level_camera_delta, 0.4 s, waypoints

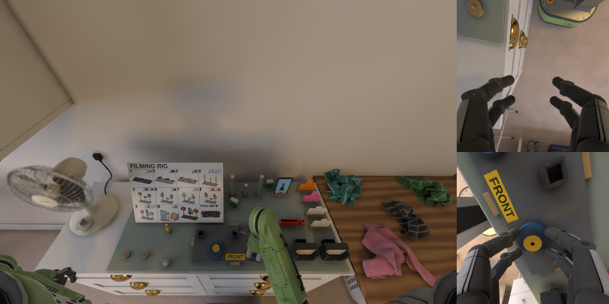R 111 784 236, 0 100 0, 34 0 94, 36, tips 18 -26 147, 18 26 147, -18 26 146, -18 -26 146. L -548 734 82, 0 100 0, 16 0 -99, 59, tips 18 38 146, 18 -37 147, -18 -37 147, -18 37 147. Base. Camera 837, 0 70 72, 100 0 0

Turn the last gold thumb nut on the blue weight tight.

R500501499500453500501t501500500i500500500m500500500r500500500 L500500500500500500499t500500500i500500500m500500500r500500500 B500500500
